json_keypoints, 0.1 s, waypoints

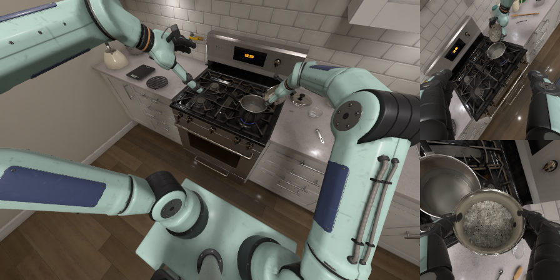R 820 38 192, 58 21 -79, 79 -40 47, 113, tips 0 -70 177, 15 67 178, -15 64 178. L 460 348 434, 71 -31 -64, -65 -63 -42, 152, tips 0 92 177, 15 -91 178, -15 -91 178. Camera 33 36 706, 50 29 -82, 50 -87 0
{"right": {"points": [750.5, 13.3, 286.7, 767.4, 64.6, 160.6, 872.3, 12.0, 223.4], "thumb": [0.0, -70.3, 176.8], "index": [15.2, 66.7, 178.2], "middle": [-15.2, 63.7, 178.2]}, "left": {"points": [375.4, 384.9, 510.7, 404.1, 293.6, 398.2, 516.4, 402.6, 470.2], "thumb": [0.0, 92.0, 176.6], "index": [15.2, -90.6, 178.0], "middle": [-15.2, -90.6, 178.0]}}

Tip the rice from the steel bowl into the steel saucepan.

{"right": {"points": [745.5, 27.8, 288.7, 771.5, 64.9, 162.7, 863.3, 23.2, 225.3], "thumb": [0.0, -49.2, 178.1], "index": [15.2, 46.0, 178.2], "middle": [-15.2, 44.9, 178.1]}, "left": {"points": [371.7, 397.9, 518.5, 400.4, 306.6, 406.0, 512.7, 415.6, 478.0]}}
